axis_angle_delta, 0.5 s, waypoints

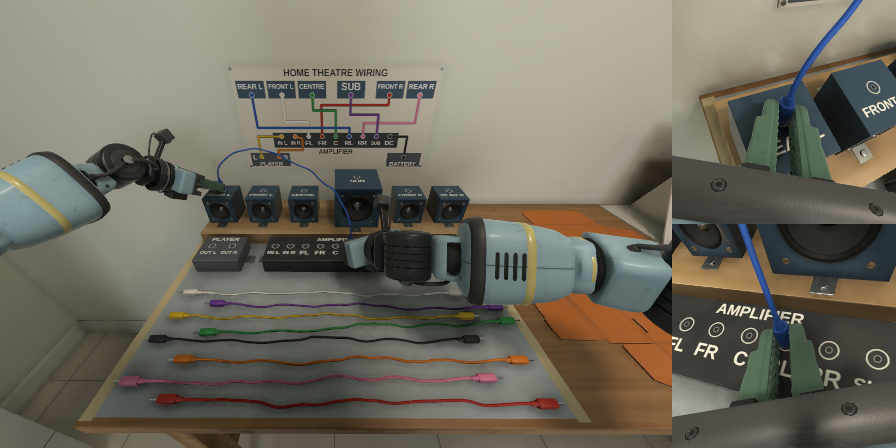R 655 -38 57, 76 33 -55, 40 -92 -1, 11. L 798 313 129, 70 -45 -55, -53 -85 2, 11. Base. Head 0 37. Camera 230 0 429, 80 0 -60, 0 -100 0

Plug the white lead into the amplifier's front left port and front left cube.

right gripper: 2.6
left position: 0.0 0.0 -0.1; gripper: 2.6
